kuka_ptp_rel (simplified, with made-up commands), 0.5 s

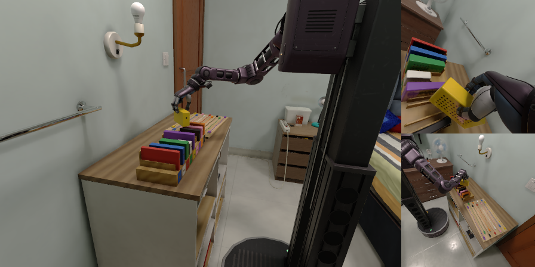R joints 32 44 -44 101 57 -51 -7, 508 -132 980, 9 8 -99, 72 68 12, 29, tips 13 17 104, 20 59 105, 5 59 105, -8 35 47, -19 35 43. Torso joints 819. Base. Camera 184 752 1214, 24 -91 -34, -96 -26 3

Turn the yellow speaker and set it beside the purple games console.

PTP_REL {A1 6.32, A2 -1.40, A3 -4.26, A4 -8.59, A5 27.49, A6 -8.44, A7 -39.60}
GRIP(14.2)
